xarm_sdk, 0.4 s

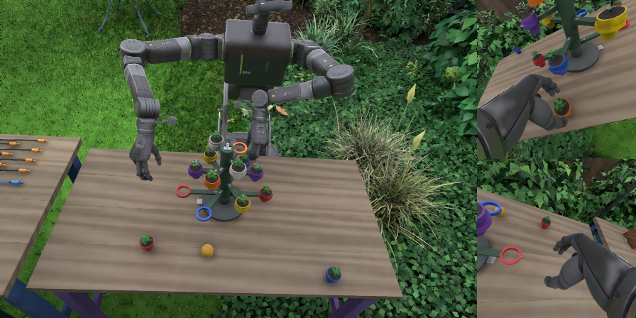R 632 -381 143, 7 20 -98, 94 -33 0, 60, tips 15 9 125, 24 84 126, 7 84 126, -10 41 66, -22 39 59. L 456 -23 80, 4 -21 -98, -98 -18 0, 56, tips 15 -12 124, 24 -83 126, 6 -82 125, -10 -40 66, -21 -39 59. Base. Camera 1329 -135 998, -67 5 -74, 0 100 7
right.set_servo_cartesian([631.9, -380.9, 142.9, 179.9, -12.2, 70.5])
right.set_gripper_position(535)
right.move_thumb(15.1, 8.9, 124.7)
right.move_index(24.2, 84.4, 125.6)
right.move_middle(6.6, 84.2, 125.7)
right.move_ring(-9.8, 40.6, 65.7)
right.move_little(-21.5, 39.3, 59.2)
left.set_servo_cartesian([456.2, -22.9, 80.0, 179.8, -12.2, -79.7])
left.set_gripper_position(496)
left.move_thumb(15.1, -11.6, 124.5)
left.move_index(23.8, -83.1, 125.6)
left.move_middle(6.1, -82.0, 125.2)
left.move_ring(-10.1, -40.3, 66.0)
left.move_little(-21.0, -38.9, 59.4)
base.move(0.0, 0.0, 0.0)

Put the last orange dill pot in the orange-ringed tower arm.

right.set_servo_cartesian([632.0, -380.8, 143.0, 179.9, -12.1, 70.5])
right.set_gripper_position(536)
right.move_index(24.2, 84.6, 125.6)
right.move_middle(6.6, 84.4, 125.8)
right.move_ring(-9.8, 40.4, 65.0)
right.move_little(-21.1, 39.4, 58.8)
left.set_servo_cartesian([455.7, -22.6, 50.8, 179.8, -12.2, -79.5])
left.set_gripper_position(481)
left.move_thumb(15.1, -12.0, 124.5)
left.move_index(23.8, -82.1, 125.6)
left.move_middle(6.1, -80.8, 124.8)
left.move_ring(-9.6, -40.3, 66.4)
left.move_little(-21.5, -38.9, 59.8)
base.move(0.1, -0.1, 0.0)
